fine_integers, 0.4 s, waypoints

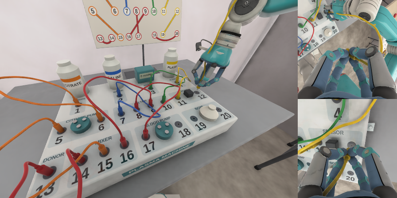R 478 -191 878, -8 23 -97, -40 -90 -18, 6, tips 0 -10 120, 10 0 121, 0 10 120, -9 0 120. L 417 -87 1170, -1 -61 -79, 71 -56 43, 5, tips 0 14 122, 6 0 122, 0 -4 122, -14 0 122. Base. Head 0 41. Camera 161 0 1077, 75 0 -66, 0 -100 0
47847,-19105,87792,-28660,5883,1830,577,0,-960,12034,979,0,12055,0,957,12038,-932,0,12017,41667,-8730,117022,23256,9588,-3353,493,0,1424,12181,600,0,12239,0,-409,12188,-1384,0,12220,0,0,0,9,7162

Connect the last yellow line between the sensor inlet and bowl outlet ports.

47753,-19117,87119,-29124,5981,1266,0,0,2044,9229,-3020,0,7156,0,-3040,7240,3005,0,7362,41669,-8760,117052,23258,9588,-3354,0,100,126,11446,-1302,0,10939,0,1377,10905,115,500,11418,24,0,-1,8,7159
